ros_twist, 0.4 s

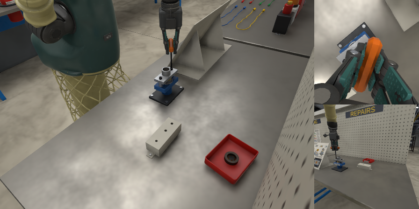R 606 -36 1073, 0 1 -100, 83 56 1, 16. Base. Camera 1014 -677 1458, -46 58 -67, 82 57 -6

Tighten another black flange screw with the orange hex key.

twist: {linear: {x: -0.003, y: 0.003, z: -0.001}, angular: {x: -0.02, y: -0.02, z: -2.12}}
gripper: {position: 0.000}
cmd_vel: {linear: {x: 0.000, y: 0.000}, angular: {z: 0.000}}
